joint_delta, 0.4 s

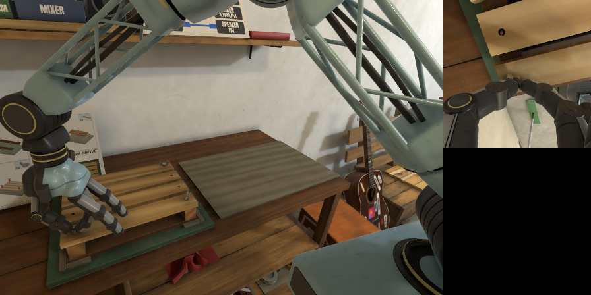R joints -49 42 15 88 -13 52 166, 442 641 115, 1 0 -100, -13 -99 0, 2, tips 0 -11 172, 30 109 169, 0 15 178, -30 107 169. Torso joints 476. Base. Camera -58 470 546, 84 -32 -45, -33 -94 6

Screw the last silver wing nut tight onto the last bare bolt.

R499501500499500501500498t500499501i500490506m500489496r500492505 B500500500
